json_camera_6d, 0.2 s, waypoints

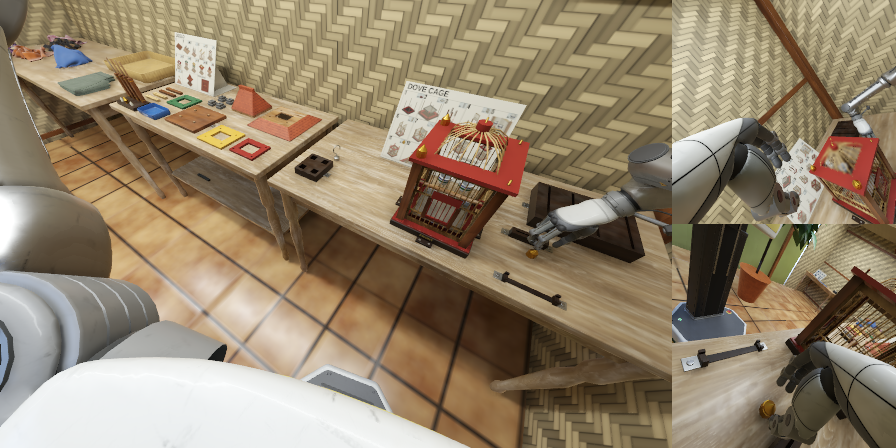R 594 56 628, 0 64 77, -100 -5 4, 39, tips 14 23 134, 26 78 135, 6 78 136, -11 43 71. L 37 -396 335, 32 50 80, -87 49 4, 42, tips 14 -22 134, 25 -80 135, 7 -80 135, -11 -80 131. Base. Camera 584, 0 -64 -77
{"right": {"position": [0.594, 0.056, 0.628], "rotation": [-0.067, 0.768, -0.637, -0.998, -0.052, 0.043], "gripper": 0.039, "thumb": [0.014, 0.023, 0.134], "index": [0.026, 0.078, 0.135], "middle": [0.006, 0.078, 0.136], "ring": [-0.011, 0.043, 0.071]}, "left": {"position": [0.037, -0.396, 0.335], "rotation": [0.374, 0.713, -0.593, -0.872, 0.489, 0.037], "gripper": 0.042, "thumb": [0.014, -0.022, 0.134], "index": [0.025, -0.080, 0.135], "middle": [0.007, -0.080, 0.135], "ring": [-0.011, -0.080, 0.131]}, "base": [0.000, 0.000, 0.000]}

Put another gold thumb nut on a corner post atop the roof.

{"right": {"position": [0.593, 0.058, 0.632], "rotation": [-0.067, 0.768, -0.637, -0.998, -0.052, 0.042], "gripper": 0.040, "thumb": [0.014, 0.023, 0.134], "index": [0.026, 0.078, 0.135], "middle": [0.006, 0.079, 0.136], "ring": [-0.011, 0.043, 0.071]}, "left": {"position": [0.037, -0.396, 0.335], "rotation": [0.374, 0.712, -0.594, -0.871, 0.489, 0.038], "gripper": 0.042, "thumb": [0.013, -0.022, 0.134], "index": [0.025, -0.080, 0.135], "middle": [0.007, -0.080, 0.135], "ring": [-0.011, -0.081, 0.131]}, "base": [0.000, 0.000, 0.000]}
